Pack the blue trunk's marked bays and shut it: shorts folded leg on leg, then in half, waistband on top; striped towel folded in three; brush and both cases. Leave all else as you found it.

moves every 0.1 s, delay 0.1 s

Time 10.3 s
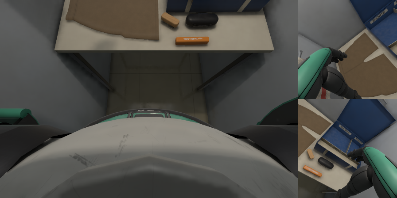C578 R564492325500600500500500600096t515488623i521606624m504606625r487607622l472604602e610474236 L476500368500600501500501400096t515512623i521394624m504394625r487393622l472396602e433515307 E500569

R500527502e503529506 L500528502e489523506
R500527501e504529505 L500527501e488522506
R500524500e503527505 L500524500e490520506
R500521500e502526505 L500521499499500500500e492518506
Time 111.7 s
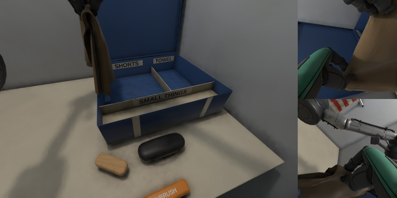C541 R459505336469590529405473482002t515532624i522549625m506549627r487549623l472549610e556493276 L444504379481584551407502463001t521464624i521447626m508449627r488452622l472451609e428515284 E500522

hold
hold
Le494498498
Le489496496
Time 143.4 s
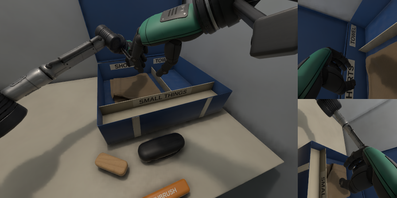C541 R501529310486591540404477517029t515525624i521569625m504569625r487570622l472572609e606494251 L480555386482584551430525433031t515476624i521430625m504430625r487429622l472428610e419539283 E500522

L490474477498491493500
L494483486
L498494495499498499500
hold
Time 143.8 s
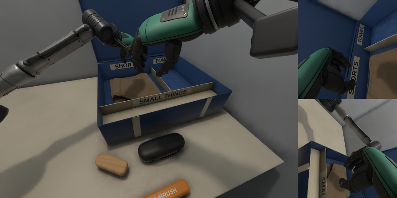C541 R501529310486591540404477517029t515525624i521569625m504569625r487570622l472572609e606494251 L477547379484587547439529426031t515476624i521430625m504430625r487429622l472428610e412537281 E500522

hold
B500500501
B496500508
B489500522
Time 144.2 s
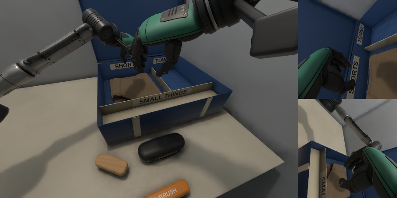C541 R501529310486591540404477517029t515525624i521569625m504569625r487570622l472572609e606494250 L477547379483587547439528426031t515476624i521430625m504430625r487429622l472428610e412537281 E500522

B480499538
B473498552
B468498562
B465497570
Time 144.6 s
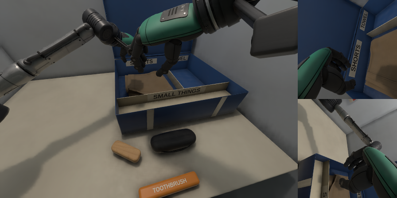C541 R501529310486591540404477517029t515525624i521569625m504569625r487570622l472572609e608494250 L477547379483587547439528426031t515476624i521430625m504430625r487429622l472428610e415537284 E500522

B463497573
B463497573
B465497569
B470498562
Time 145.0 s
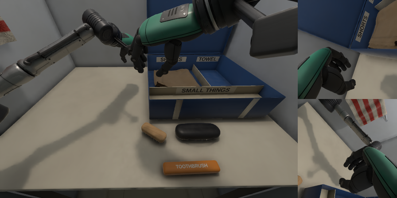C541 R501529310486591540404478517029t515525624i521569625m504569625r487570622l472572609e608494250 L477547379483587547439528426031t515476624i521430625m504430625r487429622l472428610e415537285 E500522

L501500500 B475498550
B482499535
L501501502500500500500 B490500520
hold
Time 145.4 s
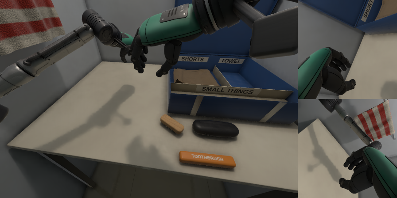C541 R501529310486591540404478517029t515525624i521569625m504569625r487570622l472572609e607494251 L477547379484587547439529426031t515476624i521430625m504430625r487429622l472428610e413537282 E500522

L500501502
hold
hold
hold
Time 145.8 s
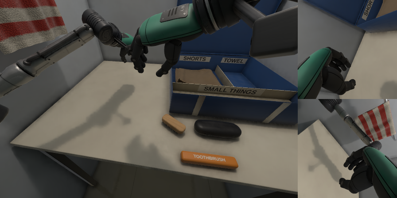C541 R501529310486591540404477517029t515525624i521569625m504569625r487570622l472572609e606493250 L477547379484587547439529426031t515476624i521430625m504430625r487429622l472428610e412537280 E500522

hold
hold
hold
R506495510503501506500t500494500i500506500m500505500r500505500l500505500 L497494493506498499500t500506500i500495500m500494500r500494500l500494500
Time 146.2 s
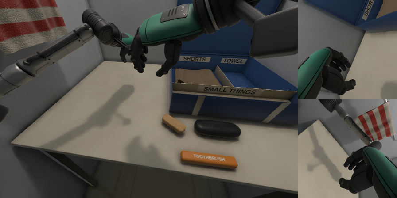C541 R501529310486591540404477517029t515525624i521569625m504569625r487570622l472572609e606494250 L476547379484587547439529426031t515476624i521430625m504430625r487429622l472428610e412537280 E500522

R512490519506502511500t500489500i500511500m500511500r500511500l501509500 L495489486512496497500t500512500i500489500m500488500r500489500l500489500
R515489524507503514500t500487500i500513500m500513500r500512500l500512500 L494487483515495496500t500512500i500489500m500488500r500489500
R515489524507503514500m500508500l500508500 L494487484514495496500l500493499
R515489525507503514500l500504500 L493487484514494497500
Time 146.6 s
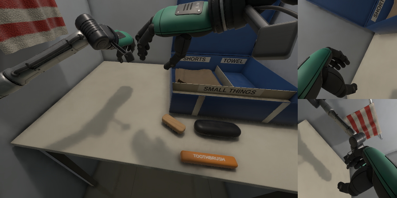C541 R505526318473584547409462517053t515513624i521581625m504581626r487581622l472583609e610499249 L475542374484578560445543429054t515487624i521419625m504418626r487418622l472417610e406540277 E500522

R514489525507503514500 L494488484514494497500
R514490525507503514500 L494488484515495497500
R514490525507503514500 L494487484515495496500
R514490524507503515500 L494488484514495496500
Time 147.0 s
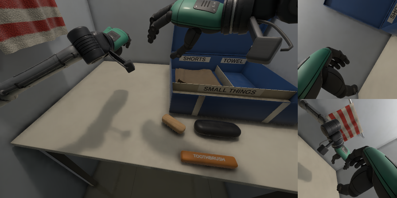C541 R510521329460572556420443516057t515511624i521583625m504582626r487583622l473585609e615507248 L472536368483565574453561436057t515489624i521418625m504417626r487417622l472414609e400544272 E500522

R514490524507503515500 L494488485514495497500
R515490525507503514500 L494488485515495497500
R514490525507503514500 L494488485515495497500e494508492
R514490525508503514500 L494488485514494496500e495507493
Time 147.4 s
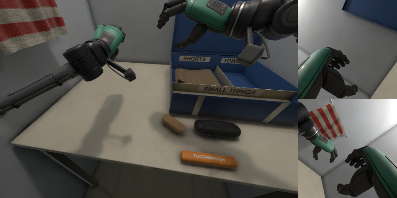C541 R516516340449557564434426513057t515511624i521583625m504583626r487583622l473585609e618518250 L469531362481549585461575447057t515489624i521418625m504417626r487417622l472414609e396549268 E500522

R512490525508503514500 L495487485514494496500
R507493522507503514500 L502488484515495497500
R500495518507503514500 L509488484515495497500
R496495517507503514500 L513488483515495497500
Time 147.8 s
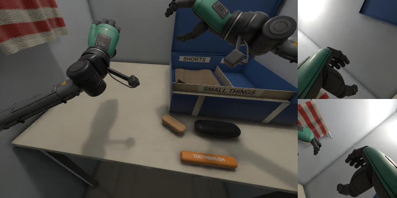C541 R519512350442539572450413507057t515511624i521583625m504583626r487583622l473585609e616535256 L468525355476532592469587462057t515489624i521418625m504417626r487417622l472414609e396553266 E500522

R496495517507503515500 L513488483514494496500
R496495517507503515500 L513488483514494496500
R496496516508503515500 L513488484515495497500e517507510
R496495516508503514500 L513487484515495497500e517505510
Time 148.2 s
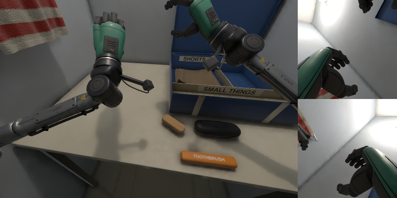C541 R518509357439519577469405500057t515511624i521583625m504583626r487583622l473585609e606556263 L474520348470514594476595479057t515489624i521418625m504417626r487417622l472414609e402558269 E500522

R497496517507503514500 L513487484515495496500e519505511
R497494517507503515500 L513487484515494496500
R497496518507503515500 L513488484515494497500
R496495518507503514500 L513487484514495497500
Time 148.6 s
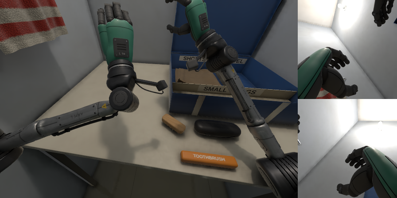C541 R517506364440500580488401491057t515511624i521583625m504583626r487583622l473585609e583576267 L479513341463495593482598499057t515489624i521418625m504417626r487417622l472414609e409560273 E500522

R502501502500501500500 L496504506495502501500
R501500502500500500500 L491509513
R499502501
hold
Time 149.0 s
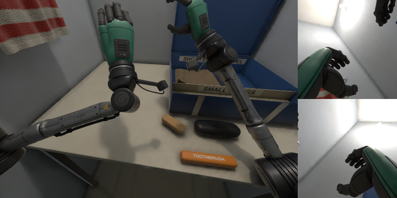C541 R517507364440501580487401491057t515511624i521583625m504583626r487583622l473585609e582577268 L479514342464496593482598497057t515489624i521418625m504417626r487417622l472414609e410561274 E500522

hold
R501498502
R501494502
R501491501
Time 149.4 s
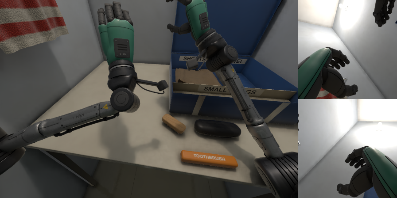C541 R517506364440501580487401491057t515511624i521583625m504583626r487583622l473585609e582576267 L479514342464496593482598497057t515489624i521418625m504417626r487417622l472414609e410561273 E500522

R500491498
hold
hold
hold
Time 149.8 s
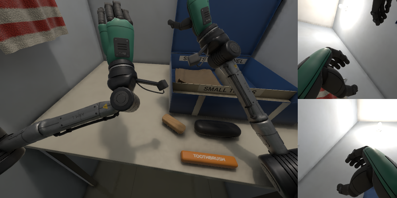C541 R517504364440501580487401491057t515511624i521583625m504583626r487583622l473585609e584574269 L479513342464496593482598497057t515489624i521418625m504417626r487417622l472414609e410561273 E500522

hold
hold
Re507495500
Re511492500
hold
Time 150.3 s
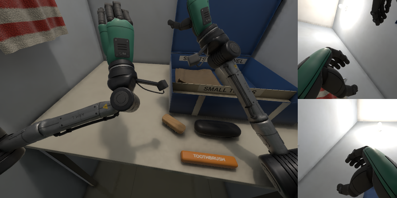C541 R517504364440501580487401491057t515511624i521583625m504583626r487583622l473585609e585573268 L479514342464496593482598497057t515489624i521418625m504417626r487417622l472414609e410561273 E500522

Re508493500
hold
Re508493500
hold
